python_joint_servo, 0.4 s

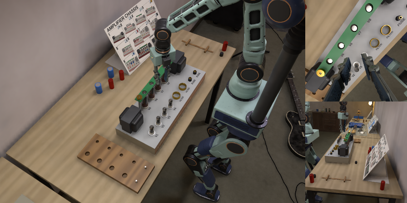R joints -12 8 12 123 -3 50 62, 371 148 1060, 0 -1 -100, -59 -81 0, 32. Torso joints 415. Base. Camera -63 939 2040, 32 -52 -79, -85 -52 0
arm.servo_j([-0.213, 0.144, 0.214, 2.138, -0.046, 0.866, 1.087])
arm.gripper.move(0.032)
torso.move(0.415)
base.move(0.000, 0.000, 0.000)

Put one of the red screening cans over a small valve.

arm.servo_j([-0.213, 0.145, 0.214, 2.138, -0.044, 0.865, 1.086])
base.move(0.020, -0.057, 0.000)
